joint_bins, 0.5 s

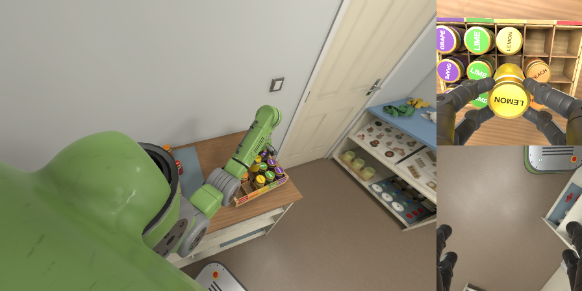R joints 30 -36 91 64 105 165 -15, 379 -370 1065, 0 0 -100, 0 100 0, 126, tips 18 -74 147, 18 74 147, -18 74 147, -18 -74 147. L joints 4 15 47 56 107 162 80, 576 235 1058, 0 0 -100, -93 38 0, 30, tips 19 22 146, 18 -24 146, -18 -24 146, -18 23 146. Torso joints 823. Base. Head 42 47. Camera 93 53 1669, 50 46 -73, 67 -74 0

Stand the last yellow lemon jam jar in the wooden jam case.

128 127 130 127 127 129 127 255 128 128 128 128 128 128 128 128 128 128 128 128 127 123 111 134 170 81 170 30 128 128 128 128 128 128 128 128 128 128 128 128 127 128 128 128 128 128
